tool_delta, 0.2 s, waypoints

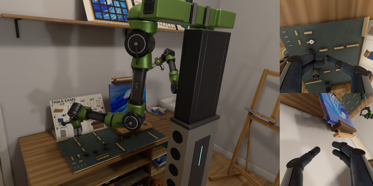R 84 287 1664, -81 58 -9, -12 -31 -94, 30, tips 0 -25 146, 12 23 146, -12 23 146. L -365 643 1077, 0 99 12, -42 -11 90, 2, tips 0 10 130, 12 -8 131, -12 -10 131. Base. Camera 773, 2 29 96, 100 -6 0

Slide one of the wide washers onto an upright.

R500500500500500500501t500500500i500500500m500500500 L459562473501493514498t500495497i500503498m500503499
